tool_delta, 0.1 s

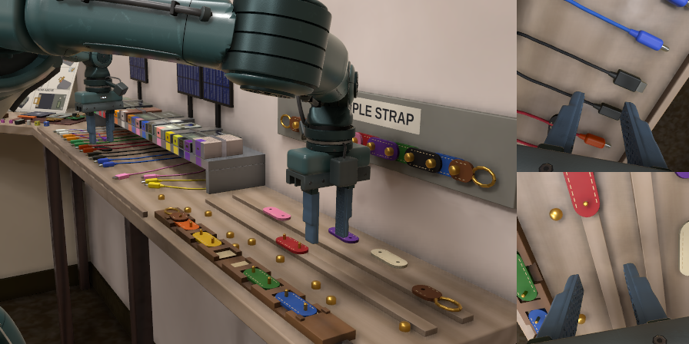R 97 305 834, 0 100 0, 87 0 49, 41. L -403 318 1564, -1 100 0, -76 -1 -65, 37. Base. Camera 359, 0 25 97, 100 0 0

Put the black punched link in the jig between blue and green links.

R502500500500500500500 L499500501500500500500 B500522501
